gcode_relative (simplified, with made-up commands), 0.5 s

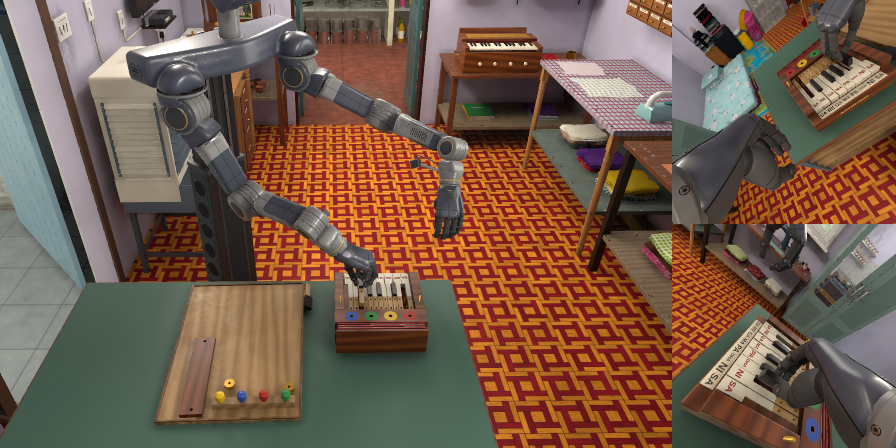R 587 -77 940, 6 4 -100, 73 68 7, 6, tips 15 36 125, 24 57 126, 7 57 126, -10 43 56, -22 42 51. L 647 199 990, -13 5 -99, -64 76 12, 20, tips 15 -29 124, 21 -64 125, 4 -64 126, -12 -65 122, -28 -67 109. Base. Camera 1282 -954 1890, -55 62 -56, 75 67 0

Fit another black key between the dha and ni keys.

T1 G91 G1 X0.0 Y0.2 Z-7.0 A-0.5 B-1.1 C1.1 S0.0
T2 G91 G1 X0.0 Y0.0 Z0.0 A0.0 B0.0 C0.0 S19.7
